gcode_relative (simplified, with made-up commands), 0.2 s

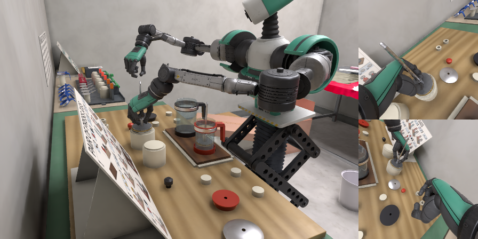R 512 -278 224, 0 0 -100, 77 64 0, 11, tips 18 28 107, 17 66 108, 7 43 74, -10 40 66, -21 39 59. L 569 -34 120, -11 -28 -95, -93 36 0, 8, tips 14 -35 124, 24 -58 125, 7 -59 126, -10 -43 56, -22 -42 51. Base. Camera 799 831 466, -38 -85 -36, -92 40 1

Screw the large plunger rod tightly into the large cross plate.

T1 G91 G1 X0.0 Y0.0 Z0.0 A0.0 B0.0 C0.0 S11.8
T2 G91 G1 X-1.5 Y0.4 Z0.1 A-0.3 B-0.3 C19.0 S0.0
T2 M100 (thumb) 0.7 1.0 0.9
